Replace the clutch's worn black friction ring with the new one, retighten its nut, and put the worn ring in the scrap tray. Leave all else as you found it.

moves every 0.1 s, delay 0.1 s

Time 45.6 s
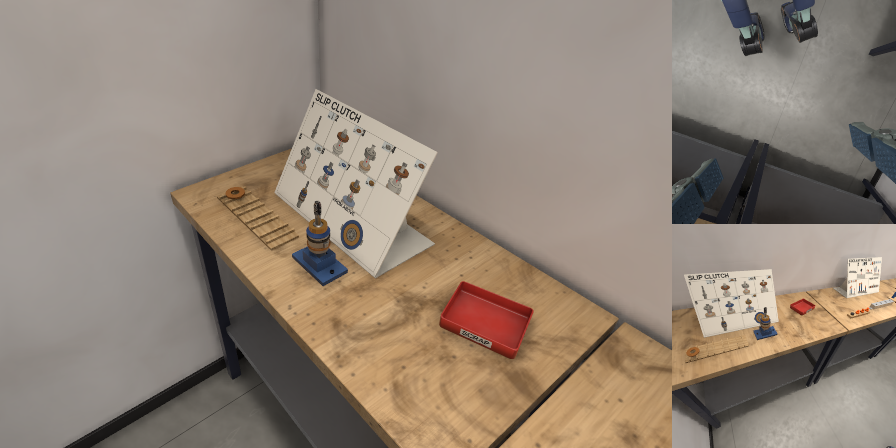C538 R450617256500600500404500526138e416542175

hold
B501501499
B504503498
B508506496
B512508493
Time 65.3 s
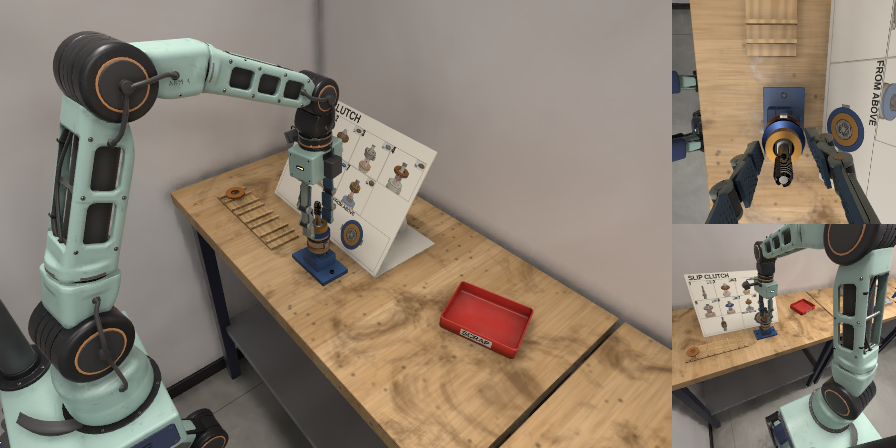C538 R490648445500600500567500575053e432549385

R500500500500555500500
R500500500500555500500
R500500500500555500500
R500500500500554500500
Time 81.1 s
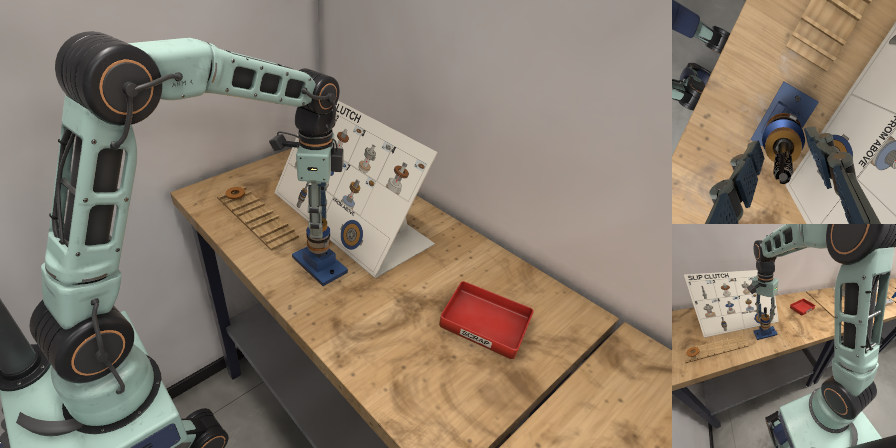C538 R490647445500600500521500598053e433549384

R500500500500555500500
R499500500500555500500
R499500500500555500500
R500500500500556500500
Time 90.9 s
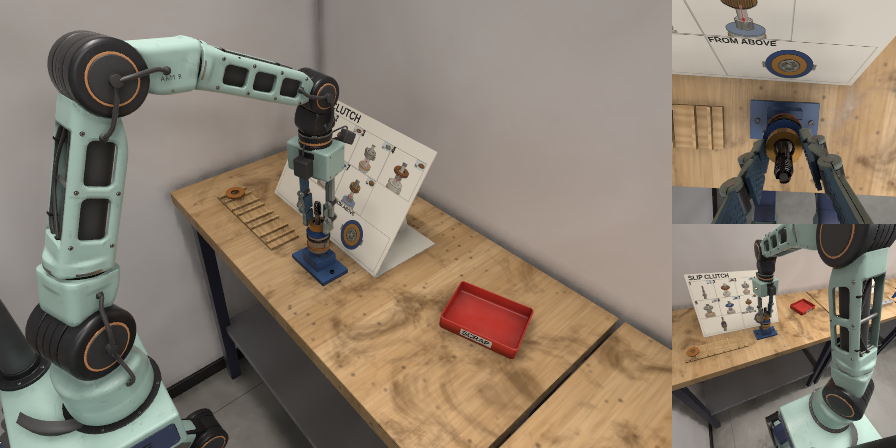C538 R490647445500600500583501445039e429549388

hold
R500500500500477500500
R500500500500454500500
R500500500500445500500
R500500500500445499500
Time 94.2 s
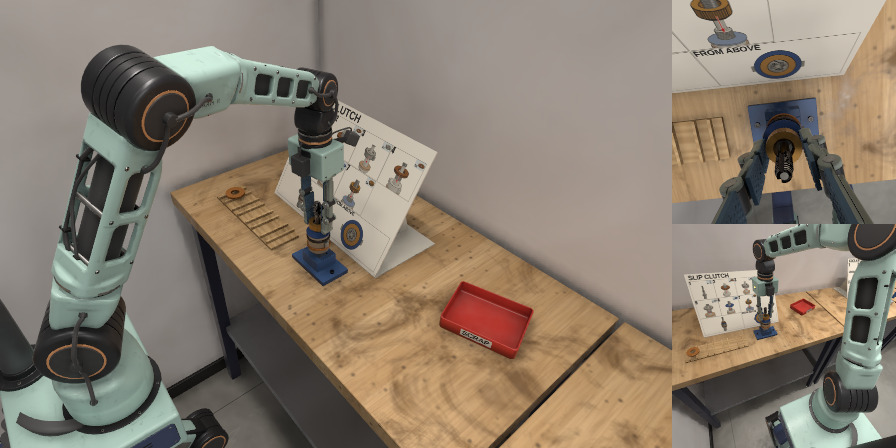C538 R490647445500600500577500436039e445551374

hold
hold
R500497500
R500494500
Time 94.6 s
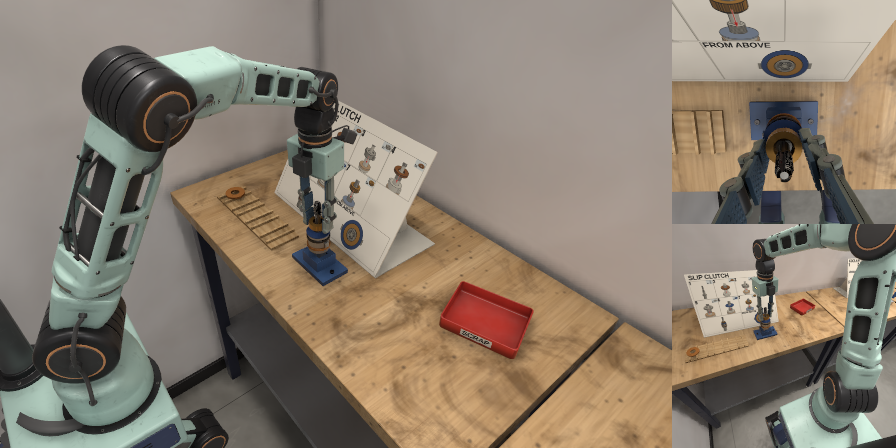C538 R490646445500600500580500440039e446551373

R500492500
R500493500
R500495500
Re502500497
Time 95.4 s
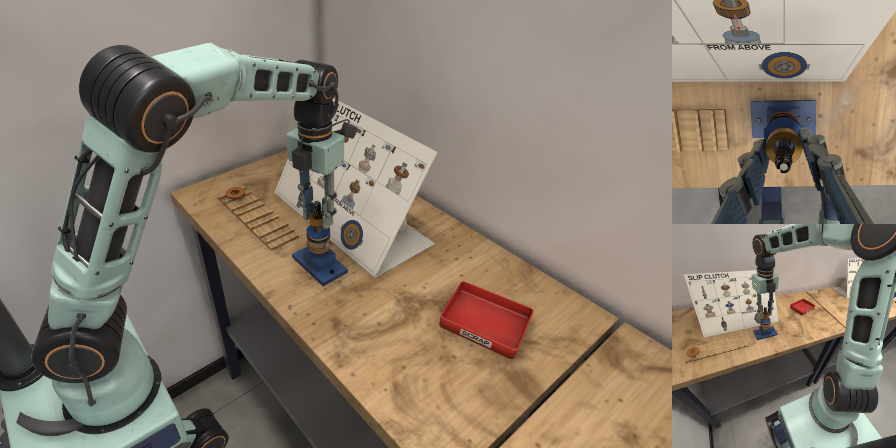C538 R490643445500600500580500439039e446551373

R500482500e499499496
R501478500e500499495
R501471499e499499495
R499468500e499499496
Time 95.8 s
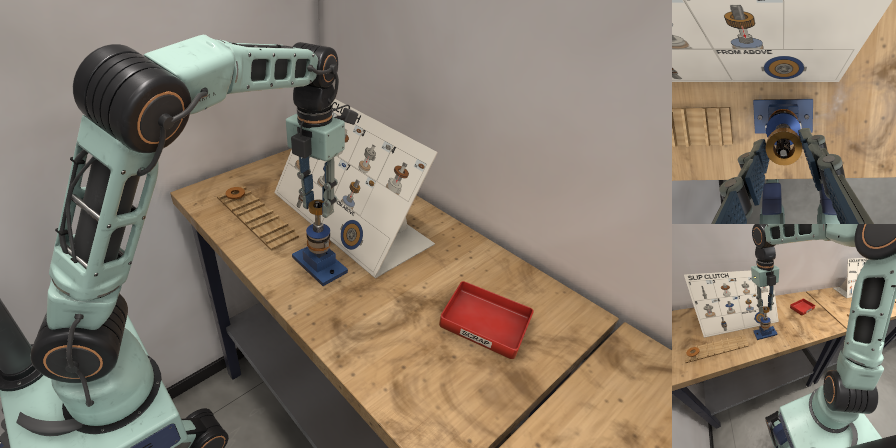C538 R490634445500600500580500439039e445550371

R492472509
R484482519
R477499527500502500500
R474513530500504500500
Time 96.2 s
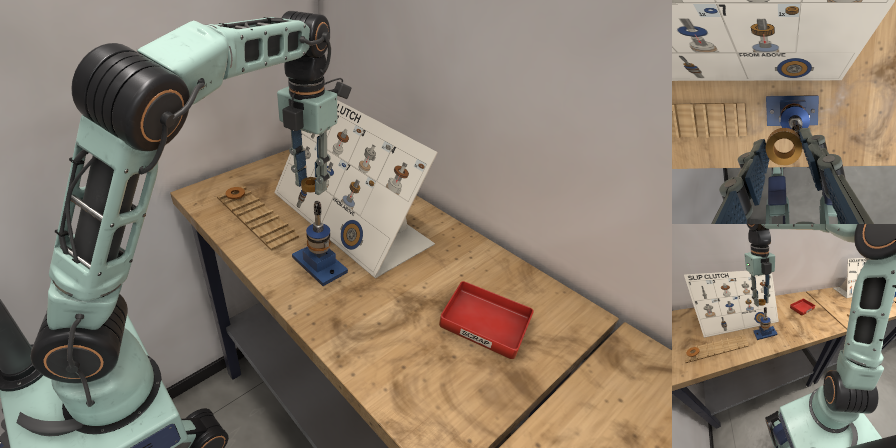C538 R486624450500600500579500439039e444550372

R472519531500505500500
R471520530500505500500
R471520530501505500500
R471521531501505500500
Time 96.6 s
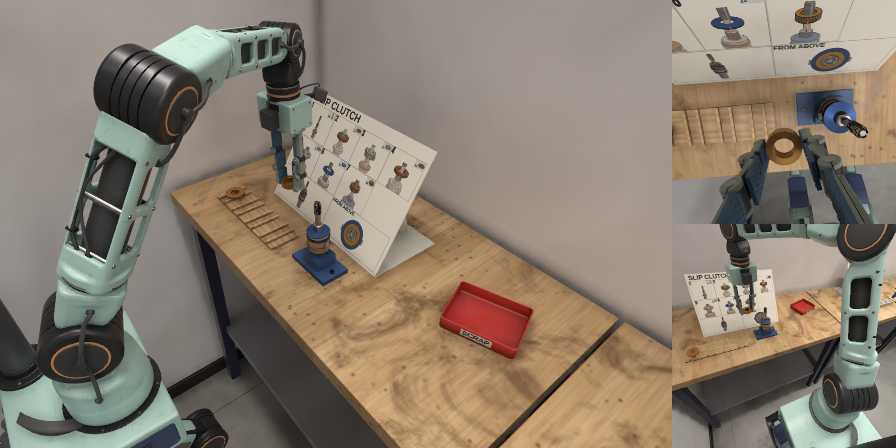C538 R473633463500600499575499433039e446552380

R472519531501505500500
R472518532501505500500
R473518531501505500500
R473520531501506500500
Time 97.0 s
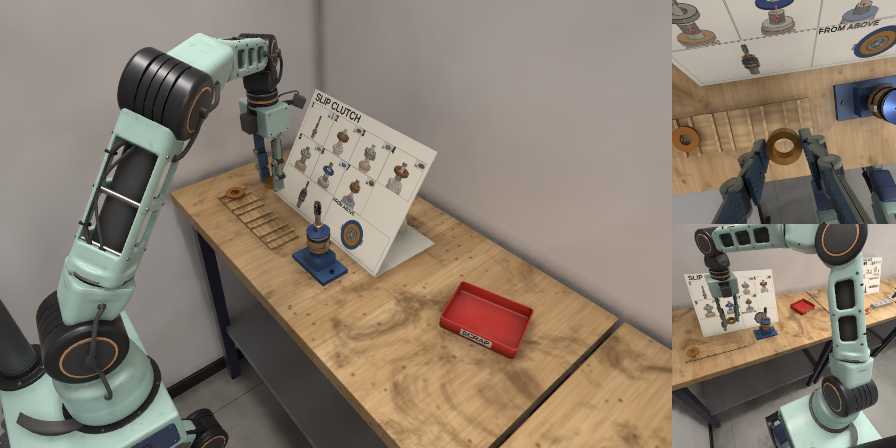C538 R462640475500600499570499429039e447557390

R472519531501506500500
R473518531500505500500
R474518530500503500500
R477520526501502500500
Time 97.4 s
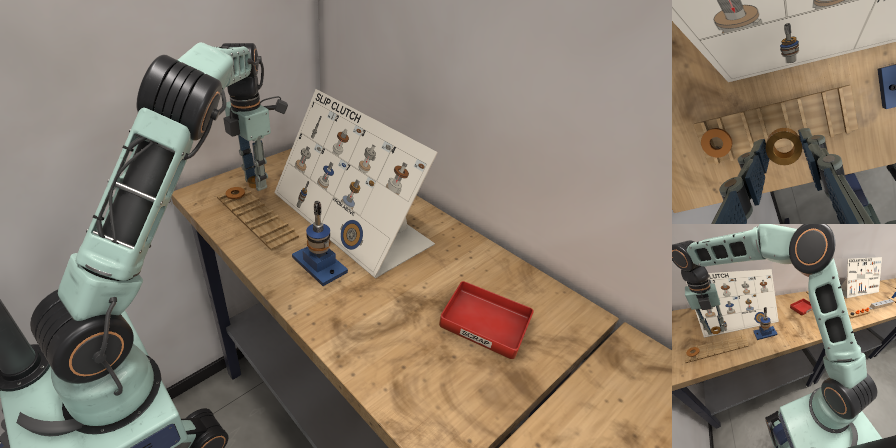C538 R449650491500600499563499423039e446563403

R484523517
R490527510501501500500
R494529505
R497525502
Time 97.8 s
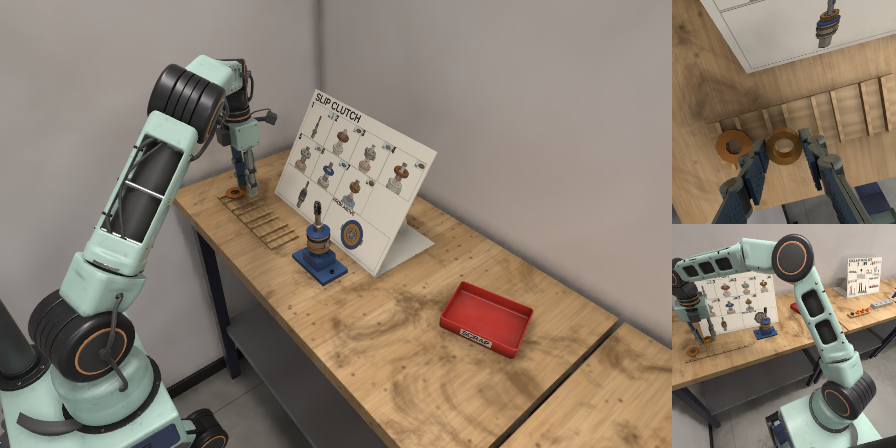C538 R443661497500600500562499421039e445569412

R499520499
R500516499
R501512500
R500508500
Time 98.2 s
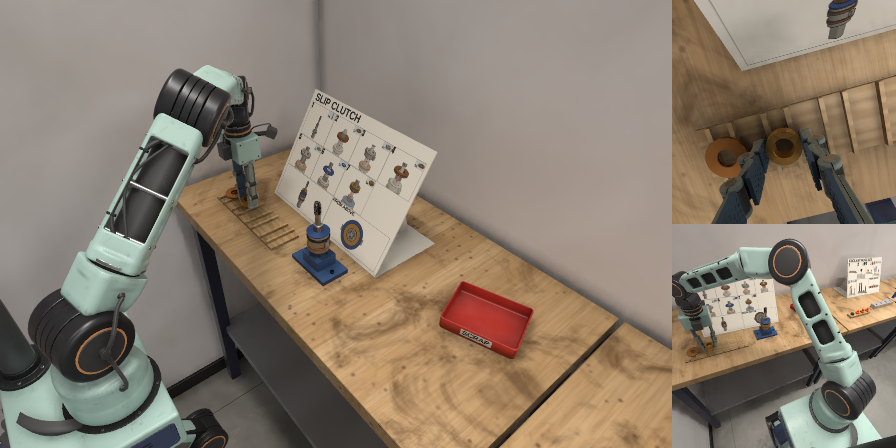C538 R442669497500600500562500421039e446572414

R500504500
hold
hold
R499504500
R498506500500500500514
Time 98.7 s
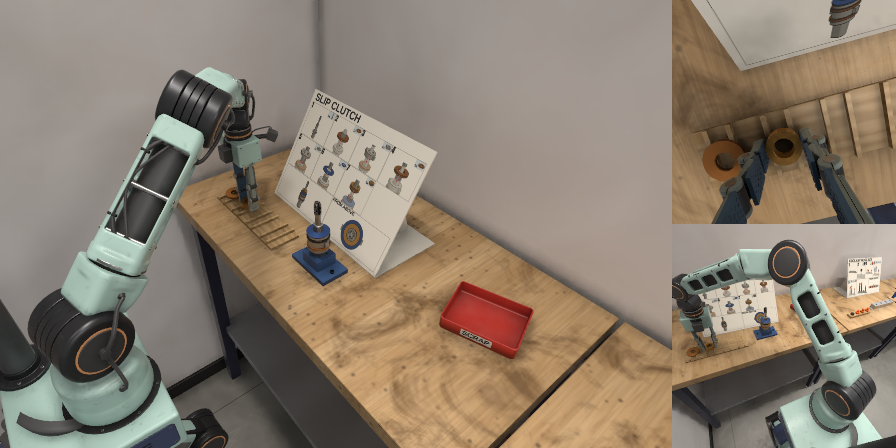C538 R442670498500600500562500421039e447572414

R498506500500500500513
hold
hold
hold
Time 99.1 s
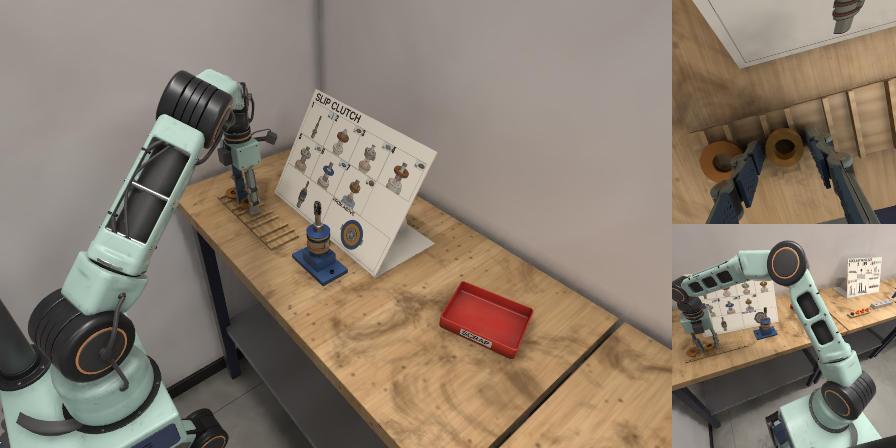C538 R442672498500600500562500421052e447573415

hold
R500494500
R500488500
R501482500
R501477499
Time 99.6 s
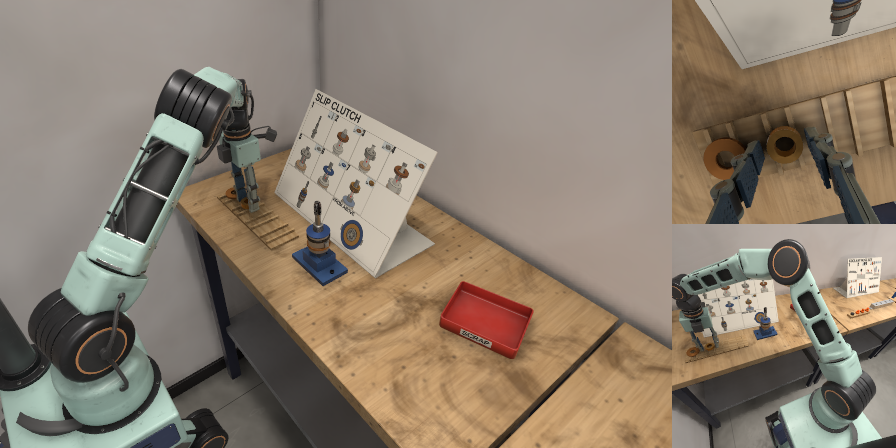C538 R442669498500600501562500421052e446572414

R502471498
R505467495499500500503
R514468486
R523472476500500500504
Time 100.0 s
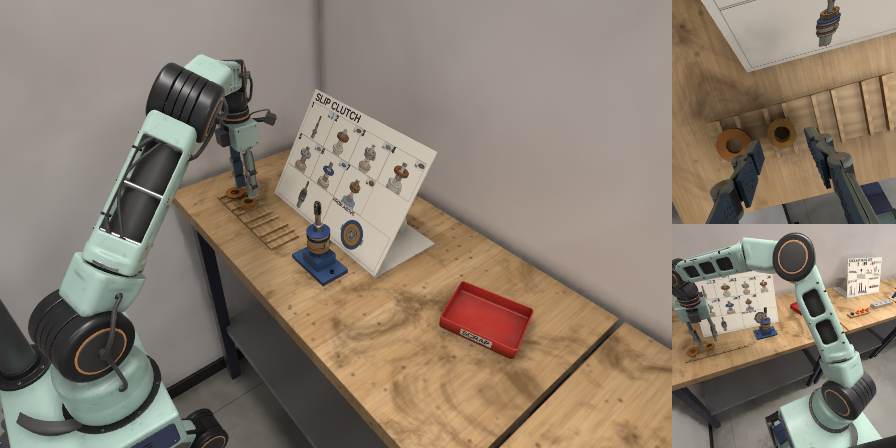C538 R443657497500600500562500421054e445568411

R529474468
R530477467500500501503
R530478466
R532477465499500500503
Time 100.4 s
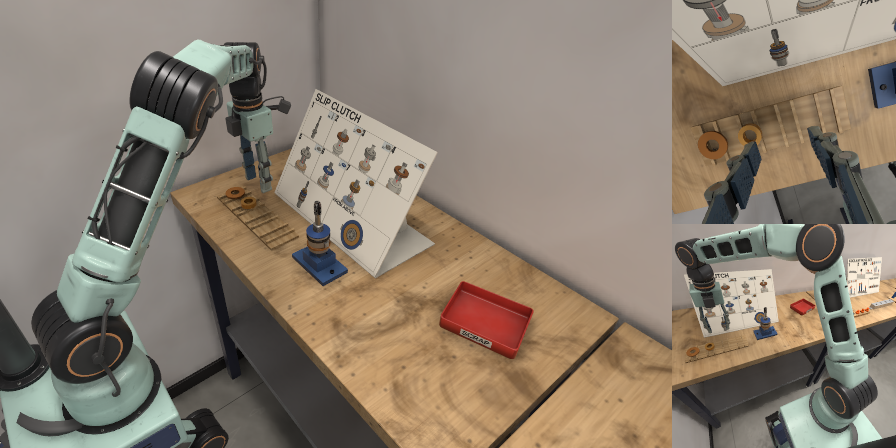C538 R454646484500600501562501421061e446560398

R531477465
R531478465
R531479465
R530480467
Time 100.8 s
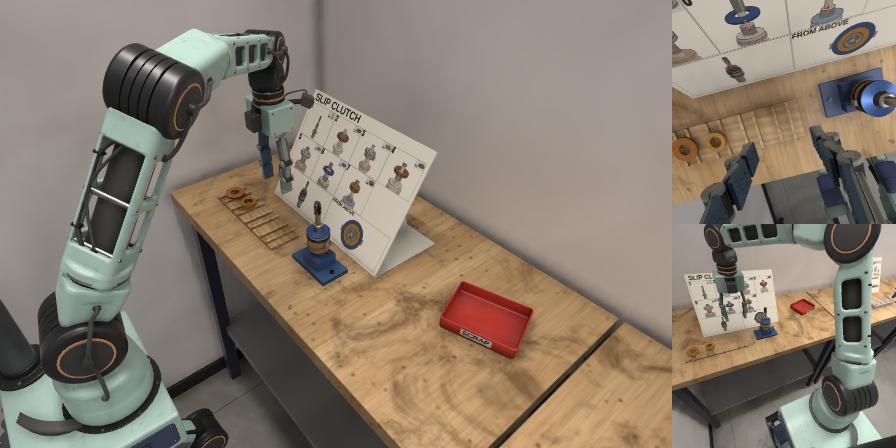C538 R468636469500600501562501421064e445553384

R529480467
R529480466
R528484468
R528491469
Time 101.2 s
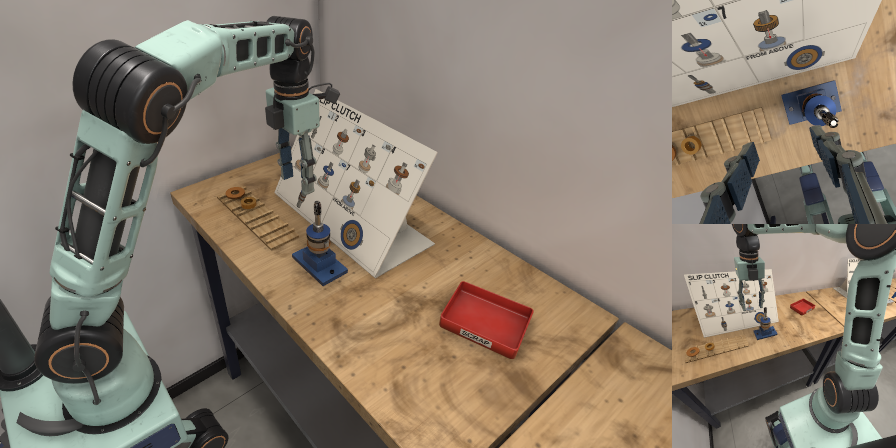C538 R481627455500600501562501421064e442550375

R520510479
R510529489
R504538497
R502536499
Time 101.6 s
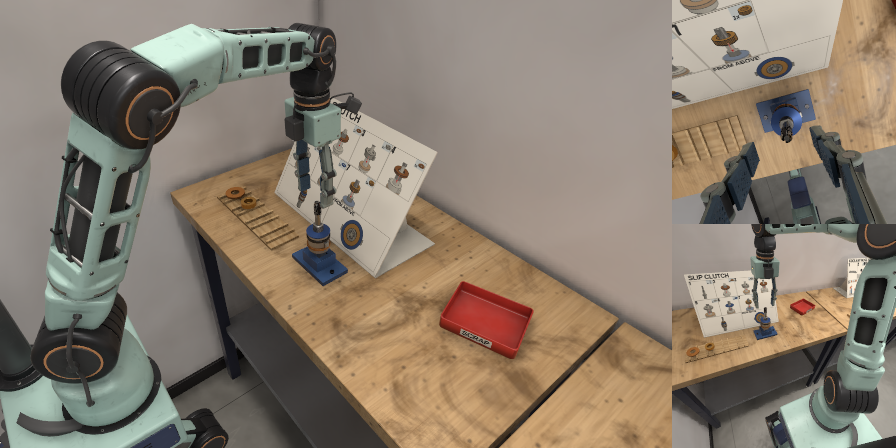C538 R489630445500600501562501421064e443549371

R501530500
R501526500
R500521501
R500517501
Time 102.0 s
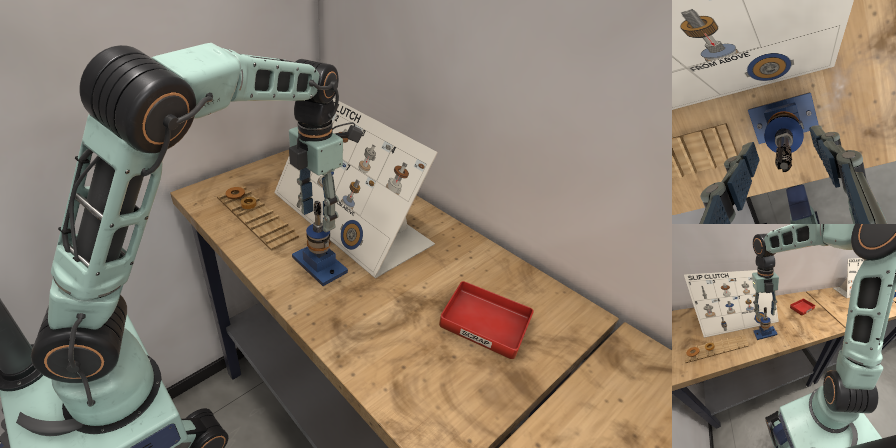C538 R490644445500600500562500421064e446551372

R500512500
R500508500
R499504500
hold
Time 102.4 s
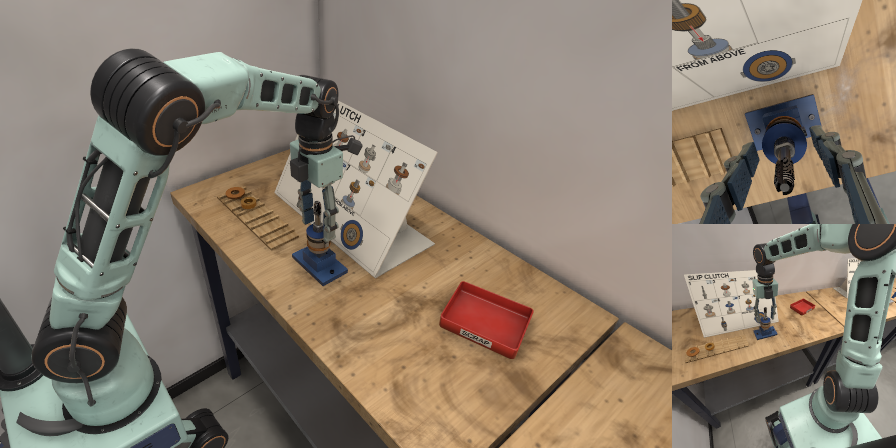C538 R490650445500600500562500421064e448552373

R500500500
hold
R500500500500500500495
R500501500
R501501500500500500478
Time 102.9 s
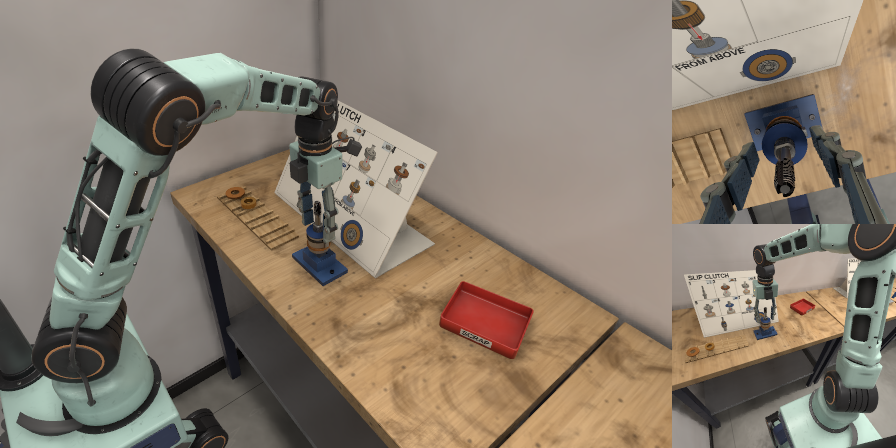C538 R490650445500600500562500421063e448552373

R501501500
hold
hold
hold
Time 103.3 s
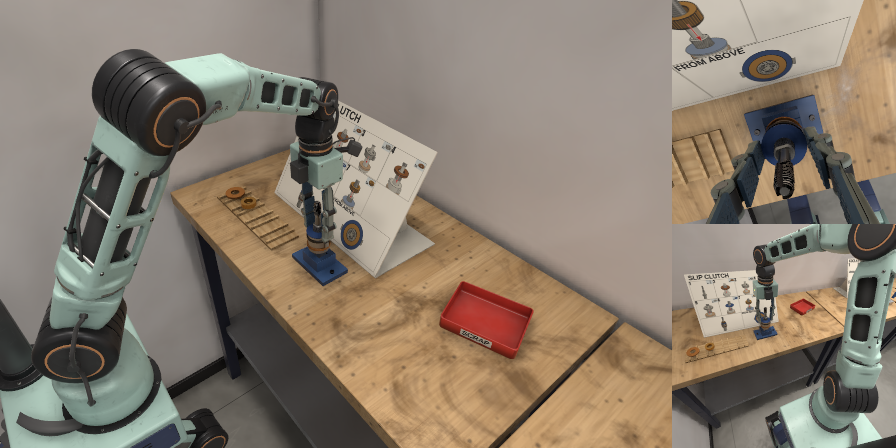C538 R490651445500600500562500421051e448552373

hold
R500499499
R500497499
R500494500
R500492500
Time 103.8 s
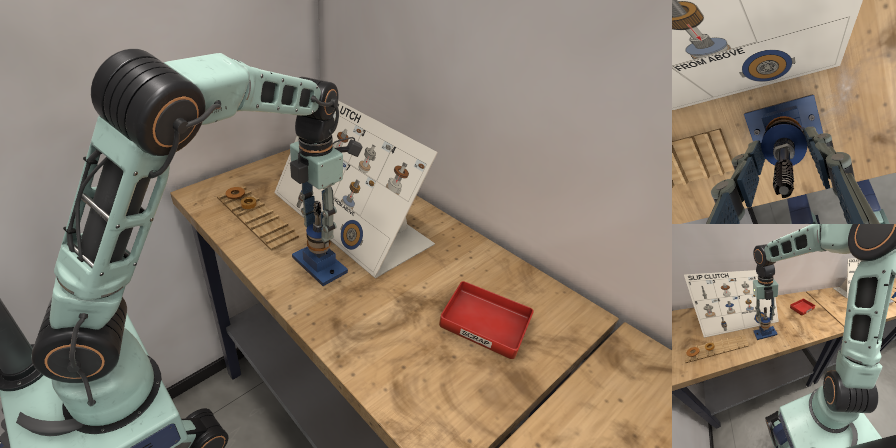C538 R490650445500600500562500421050e448552373

R500490500
R501489499
R501492499
R500498500
